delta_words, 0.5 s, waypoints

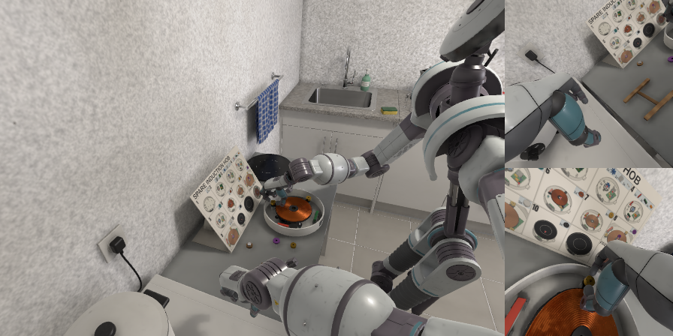R 64 874 993, -1 100 3, -83 -2 55, 13, tips 24 33 133, 26 81 134, 9 54 87. L -65 746 434, -1 100 0, 77 1 -63, 50, tips 21 -10 153, 21 -106 155, 8 -54 93. Base. Camera 1702, -2 56 83, 100 4 0

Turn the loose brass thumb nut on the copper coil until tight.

R left 3 down 2 near 2 tipnear 1 ccw 58 tipright 1 open 1t500500500i500503501m500500502 L left 1 down 1 tipaway 0 close 1t500500500i500500500m500500499 B500500500
